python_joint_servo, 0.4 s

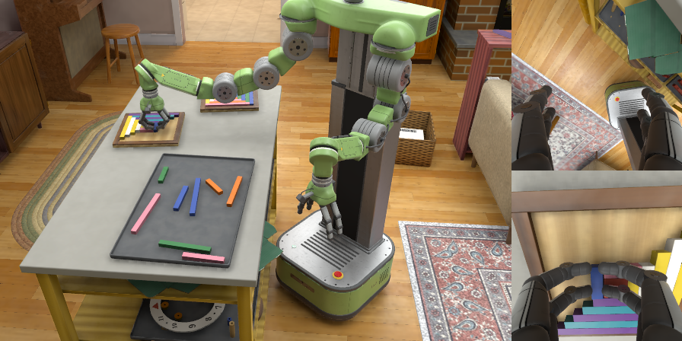R joints 45 43 14 53 124 143 122, 486 -606 826, 0 1 -100, 72 -69 0, 7, tips 18 -14 129, 18 10 128, -18 14 130, -18 -14 130. L joints 8 -24 90 48 60 -148 131, 473 256 833, 0 1 -100, -19 -98 -1, 126, tips 18 74 147, 18 -74 147, -18 -74 147, -18 74 147. Torso joints 604. Base. Camera 1432 983 1848, -57 -60 -57, -72 70 -2
right.servo_j([0.793, 0.754, 0.244, 0.929, 2.166, 2.497, 2.136])
right.gripper.move(0.007)
right.move_thumb(0.018, -0.014, 0.129)
right.move_index(0.018, 0.010, 0.128)
right.move_middle(-0.018, 0.014, 0.130)
right.move_ring(-0.018, -0.014, 0.130)
left.servo_j([0.147, -0.421, 1.563, 0.831, 1.049, -2.587, 2.282])
left.gripper.move(0.126)
left.move_thumb(0.018, 0.074, 0.147)
left.move_index(0.018, -0.074, 0.147)
left.move_middle(-0.018, -0.074, 0.147)
left.move_ring(-0.018, 0.074, 0.147)
torso.move(0.604)
base.move(0.000, 0.000, 0.000)

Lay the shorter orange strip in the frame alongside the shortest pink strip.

right.servo_j([0.791, 0.745, 0.306, 0.914, 2.101, 2.579, 2.060])
right.gripper.move(0.024)
right.move_thumb(0.018, -0.020, 0.130)
right.move_index(0.018, 0.019, 0.130)
right.move_middle(-0.018, 0.020, 0.131)
right.move_ring(-0.018, -0.021, 0.131)
